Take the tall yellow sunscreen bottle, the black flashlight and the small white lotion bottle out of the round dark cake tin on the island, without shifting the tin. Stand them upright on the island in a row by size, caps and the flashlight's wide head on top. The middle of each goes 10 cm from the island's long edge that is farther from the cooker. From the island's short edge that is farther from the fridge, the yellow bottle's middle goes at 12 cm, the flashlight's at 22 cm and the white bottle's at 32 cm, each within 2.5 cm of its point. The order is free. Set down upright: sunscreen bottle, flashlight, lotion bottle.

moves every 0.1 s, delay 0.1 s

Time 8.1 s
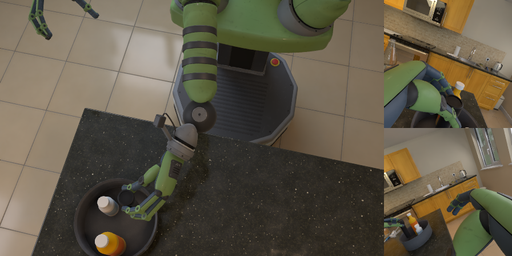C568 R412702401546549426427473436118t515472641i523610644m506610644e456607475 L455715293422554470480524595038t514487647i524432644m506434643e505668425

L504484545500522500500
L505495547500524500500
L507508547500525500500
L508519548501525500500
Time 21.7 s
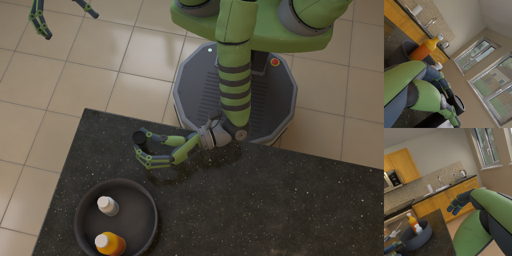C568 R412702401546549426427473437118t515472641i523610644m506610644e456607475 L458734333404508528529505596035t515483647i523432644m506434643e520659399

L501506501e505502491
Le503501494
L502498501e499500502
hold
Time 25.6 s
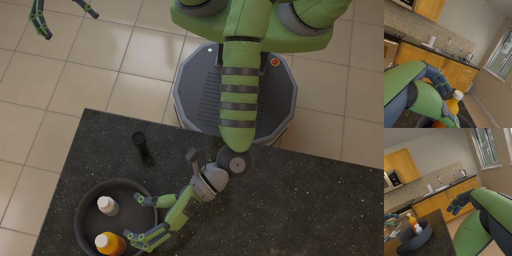C568 R412702401546549426427473437118t515472641i523610644m506610644e456608475 L460712279413550498510522597074t515504645i523415644m506415644e526656391

L494495478
L497497489
L499498495
hold
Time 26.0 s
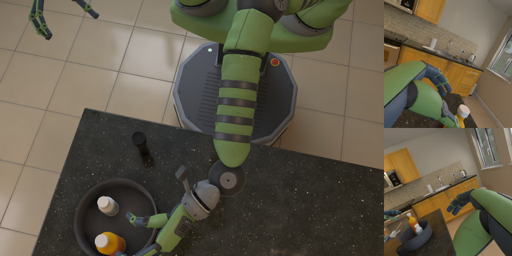C568 R412702401546549426427473437118t515472641i523610644m506610644e456607475 L457710270414552495509523597074t515504645i523415644m506415644e528661385

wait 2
L502499501
hold
L499500501t500496501i500505500m500505500
L495503500
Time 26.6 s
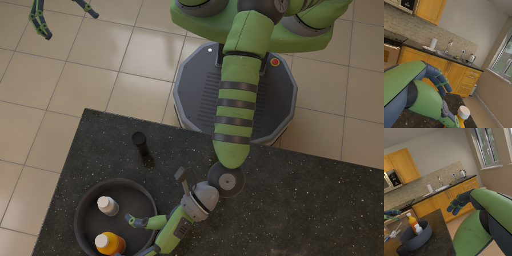C568 R412702401546549426427473437118t515472641i523610644m506610644e456607475 L457710269414551495509523597073t515503645i523415644m506415644e528662385

L486508499i500505499
L477514498501499500500t500501500i500501500m500501500
L472517499t500496500i500504499m500502499
L472518500t499500499i500501500m500501500
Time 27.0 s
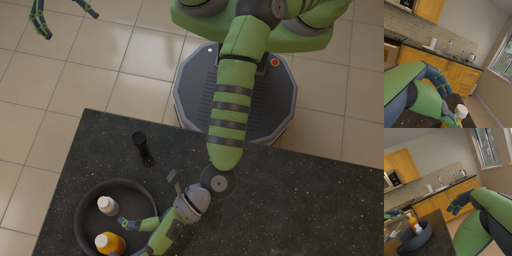C568 R412702401546549426427473437118t515472641i523610644m506610644e456607475 L452713268414552495508523597065t515500645i523420644m506420644e527665384

L477514502t500499500i500502500m500501500
L484510502t500499500i500498500m500499500
L491505501t500499500
L496503501
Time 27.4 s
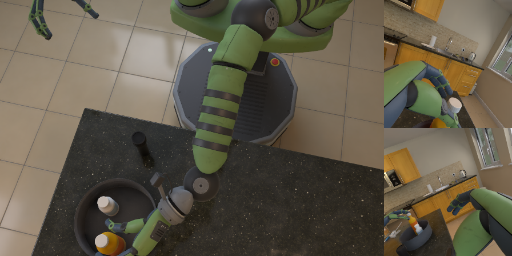C568 R412702401546549426427473437118t515472641i523610644m506610644e456607475 L444718268415552495508522597062t515498645i523421644m506421643e525671382

hold
L500499501
hold
L501498501
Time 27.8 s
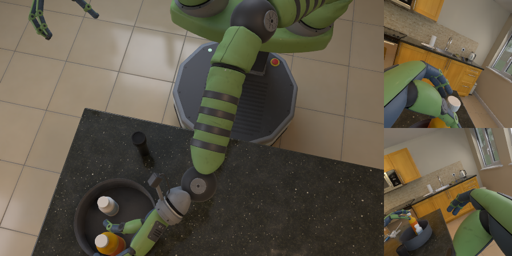C568 R412702401546549426427473437118t515472641i523610644m506610644e456607475 L443719268414552495508522597062t515498645i523420644m506420643e525672382

hold
hold
L502498501
hold
L502498501
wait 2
Lt500495500i500505500m500505500
hold
Lt500495500i500505500m500505500
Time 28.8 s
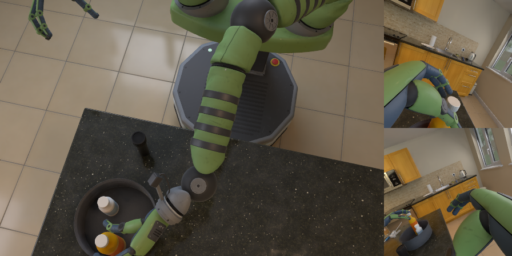C568 R412702401546549426427473437118t515472641i523610644m506610644e456607475 L444719268414552495508522597056t515494646i523423644m506423643e525672382

Lt499495500i500505500m500505500
Lt499495500i500505500
Lt499495500i500504500m500504500
Lt500495500i500504500m500504500
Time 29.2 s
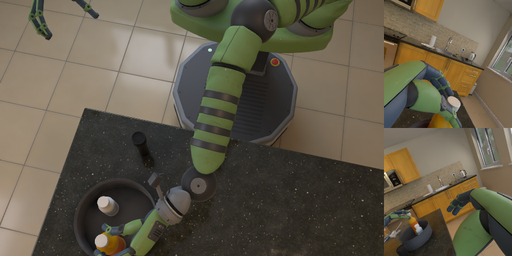C568 R412702401546549426427473437118t515472641i523610644m506610644e456607475 L444719268414552495508522597043t515487646i523429644m506428643e525672382

Lt500495500i500504500m500504500
Lt500495500i500504500m500504500
Lt500495500i500504500m500504500
Lt500495500i500499500m500504500
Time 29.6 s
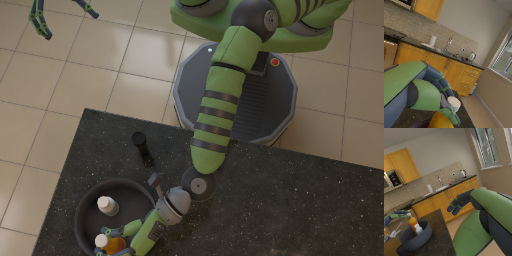C568 R412702401546549426427473437118t515472641i523610644m506610644e456607475 L444719268414552495508522597032t515480647i523434644m506433643e525672382

Lt500501500i500499500m500504500
Lm500504500
Lm500504500
Lm500504500
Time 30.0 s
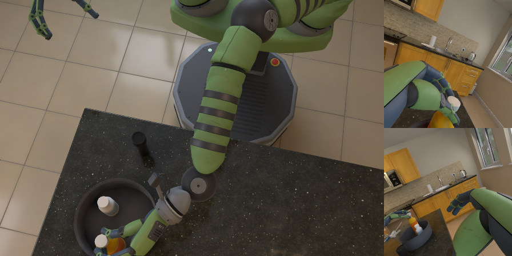C568 R412702401546549426427473437118t515472641i523610644m506610644e456607475 L444719268414552495508522597029t515479647i523432644m506439643e525672382

Lm501500500
Lt500493500i500504499m500501499
Lt501487501i499508498m500502499
Lt501486500i499508497m500504498
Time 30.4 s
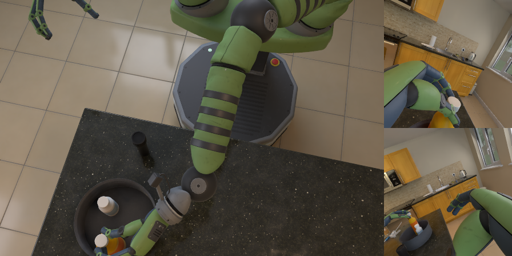C568 R412702401546549426427473437118t515472641i523610644m506610644e456607475 L444719268414552495508522597027t515479647i523433644m506440643e525672382

hold
Lt501488499i499510497m500506498
Lt501488500
Lt501487500
